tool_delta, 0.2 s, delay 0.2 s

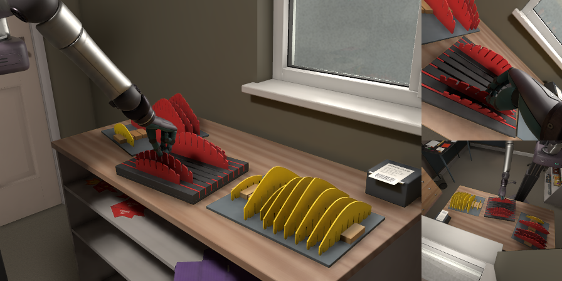R -171 527 1251, 1 100 1, 67 -1 74, 0, tips 14 41 124, 23 54 125, 6 54 125, -10 43 56, -22 42 51. Base. Camera 632, -1 37 93, 100 4 0

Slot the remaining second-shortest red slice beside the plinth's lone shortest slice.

R499500505500500500500t500500500i500500500m500499500r500500500l500500500 B500500500
